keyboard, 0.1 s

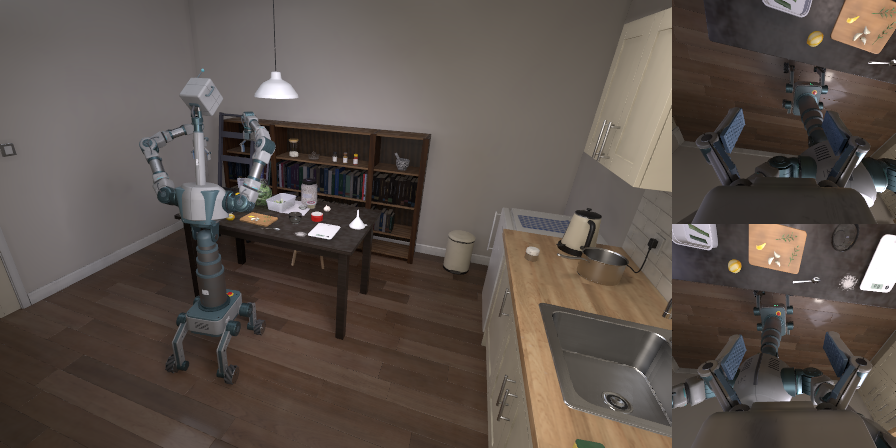R -532 494 2231, 0 100 0, 98 0 -19, 96. L -877 565 2289, 0 100 0, 98 0 -19, 96. Base. Camera 1022, 1 40 92, 100 -3 0

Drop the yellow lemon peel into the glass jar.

-
